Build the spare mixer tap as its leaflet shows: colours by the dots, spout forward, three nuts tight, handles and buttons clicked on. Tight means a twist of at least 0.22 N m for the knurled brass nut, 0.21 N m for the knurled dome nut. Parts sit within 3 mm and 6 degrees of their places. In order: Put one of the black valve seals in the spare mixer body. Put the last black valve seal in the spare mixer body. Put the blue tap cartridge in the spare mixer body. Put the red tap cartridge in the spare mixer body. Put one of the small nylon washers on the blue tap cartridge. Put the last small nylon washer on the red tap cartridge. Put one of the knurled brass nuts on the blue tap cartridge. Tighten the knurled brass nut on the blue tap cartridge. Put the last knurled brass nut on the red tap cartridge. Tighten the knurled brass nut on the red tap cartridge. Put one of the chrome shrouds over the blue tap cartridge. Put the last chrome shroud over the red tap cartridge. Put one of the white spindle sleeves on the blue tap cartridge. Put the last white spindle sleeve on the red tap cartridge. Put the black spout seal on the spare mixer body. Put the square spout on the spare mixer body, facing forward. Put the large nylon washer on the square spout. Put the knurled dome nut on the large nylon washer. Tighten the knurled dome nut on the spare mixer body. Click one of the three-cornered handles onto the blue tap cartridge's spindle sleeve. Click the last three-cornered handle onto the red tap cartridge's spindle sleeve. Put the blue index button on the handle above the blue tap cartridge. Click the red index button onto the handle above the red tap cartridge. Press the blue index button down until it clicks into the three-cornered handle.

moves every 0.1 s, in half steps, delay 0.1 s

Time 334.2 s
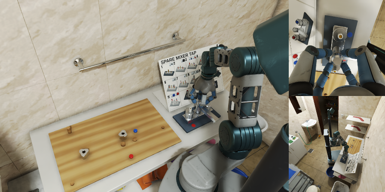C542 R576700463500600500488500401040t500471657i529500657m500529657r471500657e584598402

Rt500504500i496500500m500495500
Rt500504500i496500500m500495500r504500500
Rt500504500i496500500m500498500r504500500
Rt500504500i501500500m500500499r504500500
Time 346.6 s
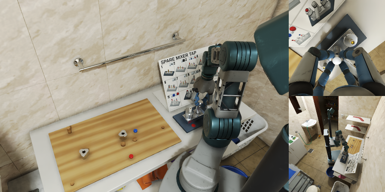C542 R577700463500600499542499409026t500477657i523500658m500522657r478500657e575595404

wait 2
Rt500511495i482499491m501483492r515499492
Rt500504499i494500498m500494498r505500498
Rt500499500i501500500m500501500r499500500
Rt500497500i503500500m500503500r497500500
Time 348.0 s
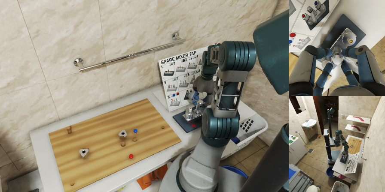C542 R576700464500600500545500411042t500470657i531500657m500531657r470500657e574595403

R500500500500388500500e520502497
R500500500500388500500
R502500499500388500500
R499500498500388500500
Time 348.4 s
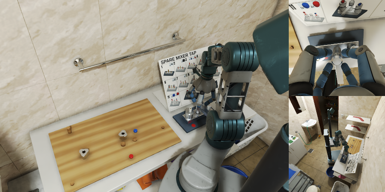C542 R577700464500600500596500471042t500470657i531500657m500531657r470500657e577595403

R499500498498388501500
R502500499498388501500
R501500502500388500500
R500500500500388500500e515504497
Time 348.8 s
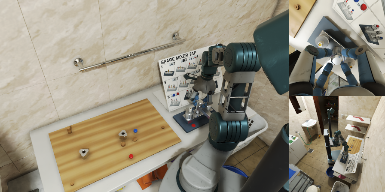C542 R577700463500600500586500551042t500470657i531500657m500531657r470500657e579596403

R500500500500388500500
R500500500500388500500
R498500501500388500500
R500500500500388500500
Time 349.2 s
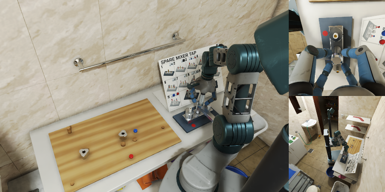C542 R577700463500600500520500598042t500470657i531500657m500531657r470500657e581596403

R502500499500388500500
R500500500500388500500
R498498501500388500500
R500498500500388500500e510506497
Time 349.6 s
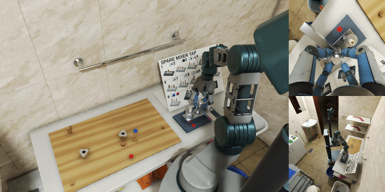C542 R577700463500600500442500581042t500470657i531500657m500531657r470500657e582597402

R500500500500388500500
R500500497500388500500
R497500500500394500500
R500504500500434500500
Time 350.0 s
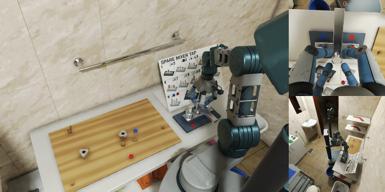C542 R577700463500600500401500512042t500470657i531500657m500531657r470500657e584598402

R500506500500476500500
R500504500
hold
hold
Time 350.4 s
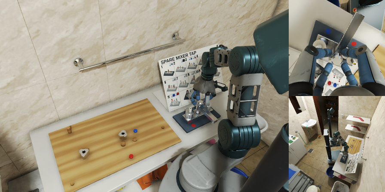C542 R576701463500600500402500482042t500470657i531500657m500531657r470500657e584598402

Rt500504500i496500500m500496500r504500500
hold
Rt500504500m500496500
Rt500504500i496500500m500496500r504500500
Rt500504500i496500500m500496500r504500500
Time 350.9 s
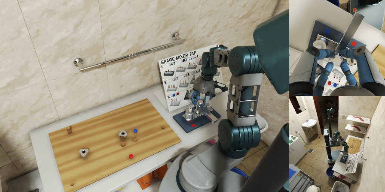C542 R576701463500600500402500482034t500474657i527500657m500527657r473500657e584598402

Rt500504500i496500500m500496500r504500500
Rt500499500i501500500m500496500r504500500
Rt500501500i499500500m500499500r501500500
Rt500508496i488500495m500489495r510500495
Rt500515493i479500490m500480490r519500490
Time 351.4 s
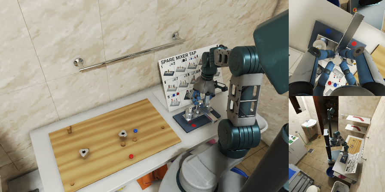C542 R576701463500600500402500482029t500475658i526500657m500524658r477500658e584598402

Ri479500489m500480489r520500489
Ri480500490r519500490
R500498500500520500500t500515493i478500488m500478488r521500489
R500498500500558500500t500517492i475500487m500476487r524500487
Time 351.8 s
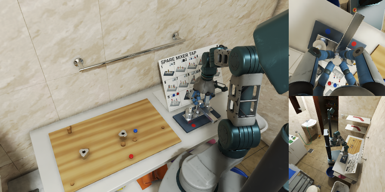C542 R577701463500600500402500482025t500477657i523500657m500522657r479500656e584598402

R500498500502586499500t500519490i472500484m500473484r527500484
R500498500500594500500
R498498501500582500500e500502500
R498498501500562500500
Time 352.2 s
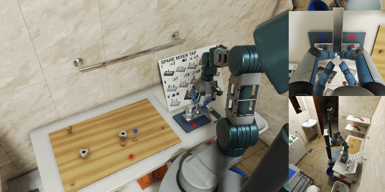C542 R577701463500600500406500534025t500478656i523500657m500522657r479500656e583597403

R498498501500540500500
R498498501500526500500
R498498501500516500500
hold
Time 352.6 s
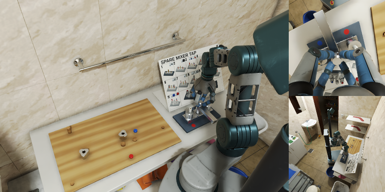C542 R577701463500600500422500563025t500478656i523500657m500522657r479500656e583598402

hold
Rt500514493i478500489m500479489r520500489
Rt500505498i492500497m500493497r507500497
Rt500499500i501500500m500501500r499500500
Rt500497500i503500500m500503500r497500500
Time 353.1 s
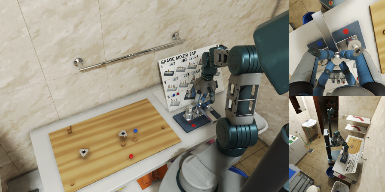C542 R577701464500600500424500565027t500476657i524500657m500522657r478500656e583598403

R499500498t500496500i504500500m500505500r495500500
R499500498t500495500i505500500m500507500r493500500
Rt500495500i504500500
Rt500498501i502500500r496500501
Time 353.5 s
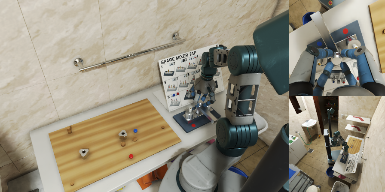C542 R576701464500600500424500565038t500471657i529500657m500528657r472500657e583597403

R500500500500494500500
R500500500500468500500
R500500500500438500500
R500500500500422500500
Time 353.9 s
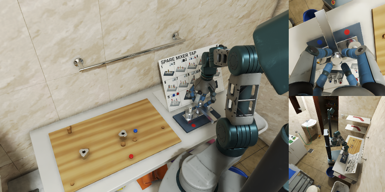C542 R576701464500600500415500552042t500470658i530500657m500530657r469500657e583598403

R500500500500420500500
R500500500500420500500
R499500498500424500500
R499500498500452500500
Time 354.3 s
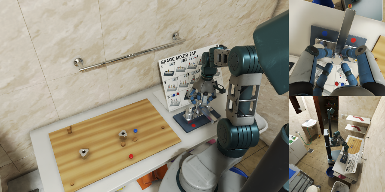C542 R576701464500600500400500496042t500470658i530500657m500530657r469500658e584598403

hold
hold
hold
Rt500506500i495500500m500496501r505500500
hold
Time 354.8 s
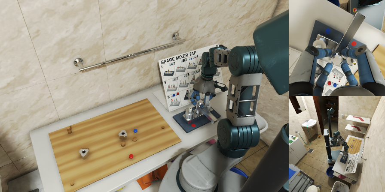C542 R576701463500600500402500482042t500470658i530500657m500530657r469500658e584598402

Rt500506499i495500500m500496500r505500500
Rt500506499i495500500m500494500r505500500
Rt500501500i495500500m500494500r505500500
Ri500500499m500495500r505500500
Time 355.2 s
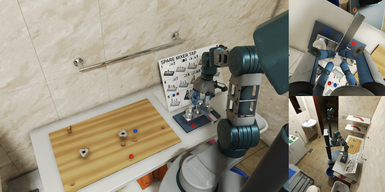C542 R576701463500600500402500482031t500476658i525500658m500526658r475500658e584598402

Rt500502499i498500499m500499499r501500499
R500500500t500510496i487500495m500489495r511500495
R500500500500516500500t500516493i478500490m500480490r520500490
R500498500500548500500t500516492i477500489m500479489r521500489
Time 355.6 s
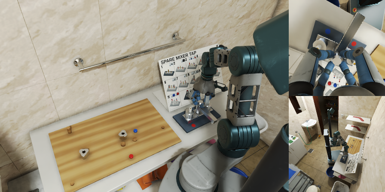C542 R577701463500600500401500484026t500477658i523500657m500522657r478500657e584598402

R500498500500570500500t500515493
R498498501502578499500t500516492i476500487m500477487r523500487e502500499
R498498501502570499500t500518491i473500485m500474485r526500485
R498498501500556500500t500520489i470500483m500471483r528500483
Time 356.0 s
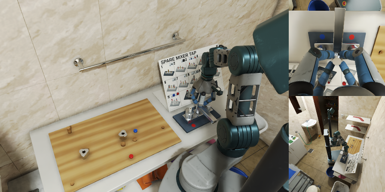C542 R577701464500600500405500531026t500477657i523500657m500522657r479500657e584598402

R497498500498540501500i469500482r527500484
R498498501500526500500t500520490
R498498501500516500500i471500483
hold
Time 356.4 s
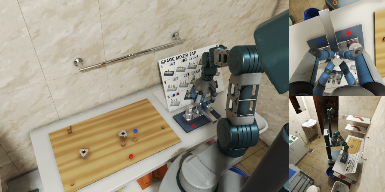C542 R577701463500600500416500554024t500478657i523500657m500521657r479500657e583598403

hold
Rt500515493i477500488m500478488r521500489
Rt500505498i492500497m500492497r507500497
Rt500499500i501500500m500501500r499500500
Rt500497500i503500500m500503500r497500500
Rt500496500i505500500m500505500r495500500
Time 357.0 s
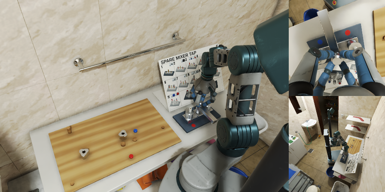C542 R577701464500600500417500555027t500476657i524500658m500522657r478500657e583598403

Rt500494500i506500500m500508500r492500500
Rt500494500i505500500m500506500r494500500
Rt500497500
R502500499500492500500i501500500
